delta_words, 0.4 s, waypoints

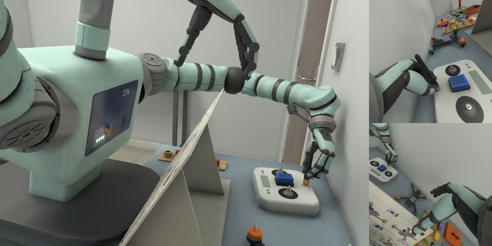R 42 44 396, -8 100 2, 96 8 -28, 81, tips 13 -10 103, 18 89 104, 3 90 105. L 329 327 620, -37 93 -8, -20 0 98, 10, tips 12 -28 105, 20 -51 105, 5 -50 106. Base. Camera 402, 1 32 95, 100 -4 0

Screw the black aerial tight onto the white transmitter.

R right 1 tipaway 0 L away 1 tipaway 1 ccw 28 open 12t501506500i500494500m500493500 B500500500
